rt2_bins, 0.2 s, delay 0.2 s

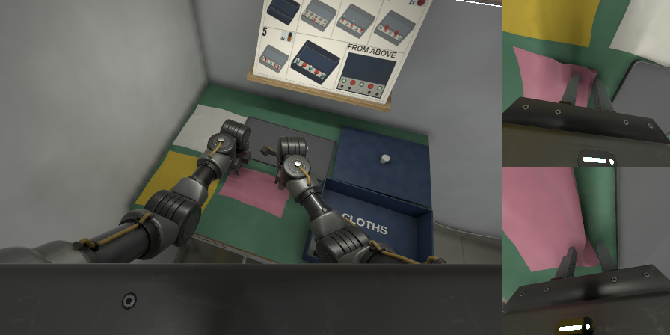R 504 -116 13, 0 0 -100, 94 -34 0, 38. L 558 49 14, 0 0 -100, 94 -34 0, 27. Base. Head 0 60. Camera 116 0 783, 50 0 -86, 0 -100 0

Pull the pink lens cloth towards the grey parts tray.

0 129 127 129 128 127 128 201 127 128 128 128 127 128 210 128 128 128 128 128
